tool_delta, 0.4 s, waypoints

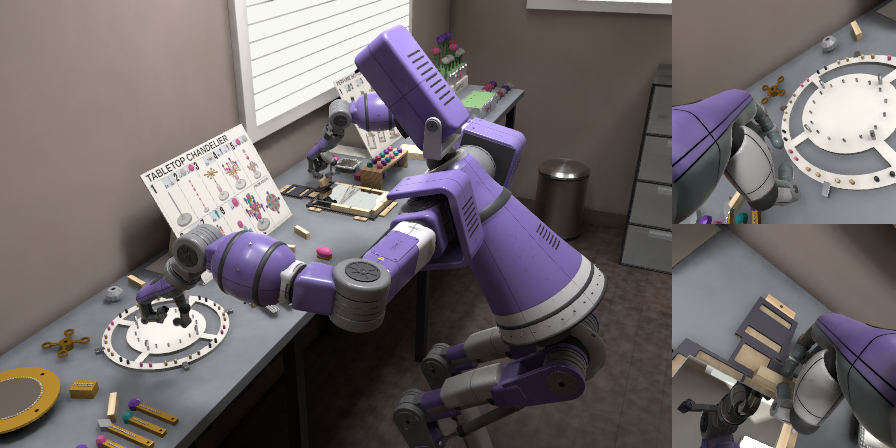R -56 778 1878, 22 97 -7, -83 22 51, 2, tips 18 34 106, 19 57 108, 7 44 65, -10 42 57. L -343 723 1030, 1 100 0, 95 -1 -32, 11, tips 17 -29 106, 18 -65 108, 7 -44 74, -10 -40 66. Base. Camera 827, -1 45 89, 100 3 0

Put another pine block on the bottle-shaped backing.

R500500500500500500498t501504498i501496498m500500500r500499501 L343469544501499443501t500500500m500500500r500500500 B500500500
